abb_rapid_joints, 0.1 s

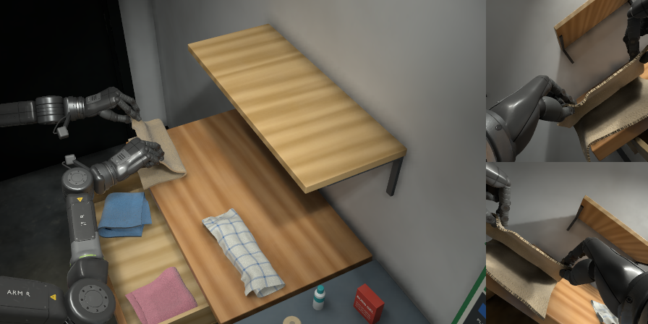R joints 63 13 -77 100 -26 -67 79, 595 85 862, 73 19 -66, 64 16 75, 0, tips 15 36 125, 24 51 126, 7 51 126, -10 43 56, -22 42 51. L joints 25 52 -23 112 4 -23 50, 600 273 862, 73 -17 -66, -64 16 -75, 0, tips 16 -37 125, 24 -51 126, 2 -48 126, -10 -43 56, -22 -42 51. Torso joints 189. Base. Camera 348 -911 1771, 32 66 -68, 89 -45 -1
T_ROB_R: MoveAbsJ [63.1,12.9,-76.6,99.8,-25.5,-66.8,78.6], vmax, fine, tool0;
T_ROB_R: g_MoveTo 0.0;
T_ROB_R: Set_thumb [15.3,36.0,124.9];
T_ROB_R: Set_index [24.3,50.6,125.8];
T_ROB_R: Set_middle [7.2,51.1,126.2];
T_ROB_R: Set_ring [-10.1,42.7,55.9];
T_ROB_R: Set_little [-21.9,41.6,51.1];
T_ROB_L: MoveAbsJ [24.9,52.4,-22.6,111.9,4.2,-23.2,50.0], vmax, fine, tool0;
T_ROB_L: g_MoveTo 0.0;
T_ROB_L: Set_thumb [15.8,-37.3,125.2];
T_ROB_L: Set_index [24.3,-50.9,125.9];
T_ROB_L: Set_middle [2.0,-47.8,125.7];
T_ROB_L: Set_ring [-9.8,-42.6,55.9];
T_ROB_L: Set_little [-22.0,-41.9,51.0];
Set_torso [189.2];
Set_base [0.0,0.0,0.0];

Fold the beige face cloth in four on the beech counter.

T_ROB_R: MoveAbsJ [61.2,12.9,-77.6,100.1,-29.2,-67.0,80.0], vmax, fine, tool0;
T_ROB_R: Set_thumb [16.6,56.9,117.2];
T_ROB_R: Set_index [21.0,39.6,121.3];
T_ROB_R: Set_middle [5.5,41.2,120.4];
T_ROB_R: Set_ring [-10.6,42.2,56.4];
T_ROB_R: Set_little [-21.5,41.7,51.1];
T_ROB_L: MoveAbsJ [20.3,50.3,-19.2,112.1,0.6,-20.6,50.2], vmax, fine, tool0;
T_ROB_L: Set_thumb [17.1,-58.0,117.6];
T_ROB_L: Set_index [21.5,-40.8,122.1];
T_ROB_L: Set_middle [4.7,-38.7,120.5];
T_ROB_L: Set_ring [-9.9,-42.1,56.4];
T_ROB_L: Set_little [-21.4,-41.1,51.3];
